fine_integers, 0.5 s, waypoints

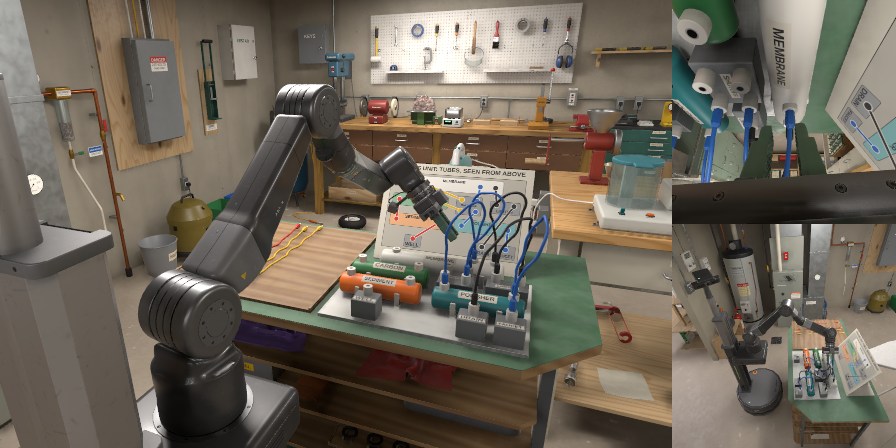R 693 -302 1020, -2 -65 -76, 100 4 -6, 21. Base. Camera -433 -467 1445, 86 37 -33, 39 -92 -2
69257,-30237,101992,17654,18905,-7142,2149,0,0,0

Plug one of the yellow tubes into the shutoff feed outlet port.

65333,-17430,106550,15696,24721,-8414,2150,0,-6,0
